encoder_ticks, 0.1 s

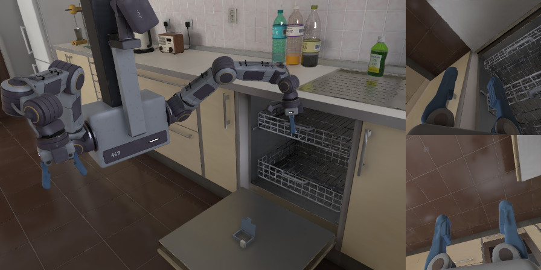R joints 161 -10 -46 88 -77 -69 33, 349 -302 928, 0 0 -100, 0 100 0, 72. L joints 138 22 -60 68 -54 -51 32, 377 545 799, 12 6 -99, -65 76 -3, 46. Torso joints 209. Base. Camera 1072 -380 1316, -74 52 -43, 60 80 -7
3882,1937,1523,3054,1174,1260,2420,72,3614,2296,1362,2820,1433,1466,2417,46,209,0,0,2048

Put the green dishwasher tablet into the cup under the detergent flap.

3882,1936,1523,3054,1174,1259,2420,72,3693,2397,1423,2631,1421,1293,2373,46,209,0,0,2048
